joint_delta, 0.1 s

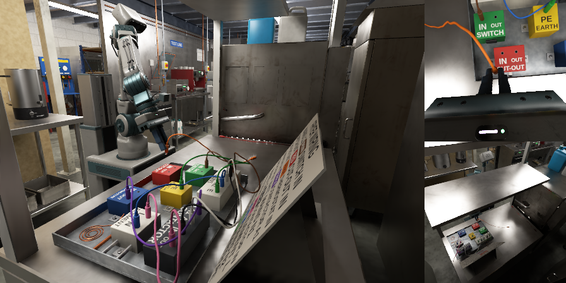R joints 13 1 -29 127 30 37 -64, 414 -222 124, 44 1 -90, 1 -100 -1, 10. Torso joints 438. Base. Camera 865 -839 356, -39 88 -28, 91 41 1

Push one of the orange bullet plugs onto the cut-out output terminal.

R540563490467674492316490
